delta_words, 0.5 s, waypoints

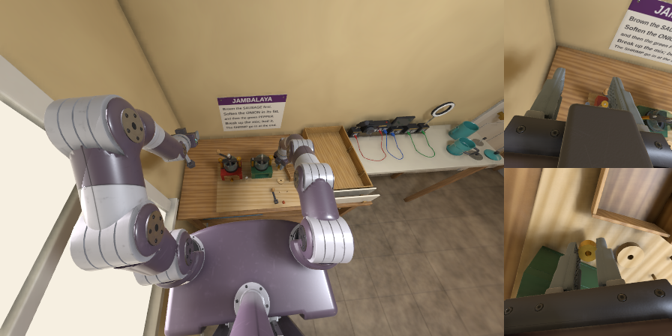R 178 912 572, 0 100 0, 67 1 -74, 24. L -273 545 499, -13 57 81, 99 0 15, 60. Base. Camera 1842, 0 85 52, 100 0 0

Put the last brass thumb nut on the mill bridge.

R left 16 up 170 near 1 ccw 25 close 14 L right 0 B500500500
